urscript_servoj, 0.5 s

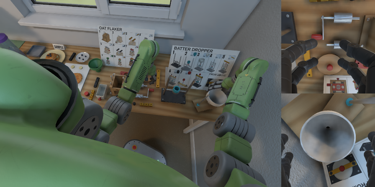R joints 5 27 32 43 135 127 50, 627 -248 894, 0 0 -100, 18 98 0, 126, tips 18 -74 147, 18 74 147, -18 74 147, -18 -74 147. L joints 0 -10 59 65 118 151 47, 500 197 914, 0 0 -100, -34 94 0, 35, tips 18 26 147, 18 -26 147, -18 -25 147, -18 26 146. Torso joints 737. Base. Head 27 62. Camera 92 29 1565, 41 21 -88, 46 -89 0
servoj([0.0910, 0.4755, 0.5617, 0.7425, 2.3484, 2.2225, 0.8672]) # right
rq_move(0) # right
set_thumb([0.018, -0.074, 0.147]) # right
set_index([0.018, 0.074, 0.147]) # right
set_middle([-0.018, 0.074, 0.147]) # right
set_ring([-0.018, -0.074, 0.147]) # right
servoj([-0.0007, -0.1661, 1.0283, 1.1283, 2.0535, 2.6304, 0.8262]) # left
rq_move(184) # left
set_thumb([0.018, 0.026, 0.147]) # left
set_index([0.018, -0.026, 0.147]) # left
set_middle([-0.018, -0.025, 0.147]) # left
set_ring([-0.018, 0.026, 0.146]) # left
set_torso([0.737])
set_base([0.000, 0.000, 0.0000])
set_head([0.4751, 1.0823])

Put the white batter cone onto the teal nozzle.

servoj([0.0918, 0.4929, 0.5189, 0.7381, 2.3780, 2.1747, 0.8961]) # right
servoj([-0.0023, -0.1639, 1.0275, 1.1272, 2.0533, 2.6304, 0.8275]) # left
rq_move(183) # left
set_middle([-0.018, -0.026, 0.147]) # left
set_ring([-0.018, 0.026, 0.147]) # left
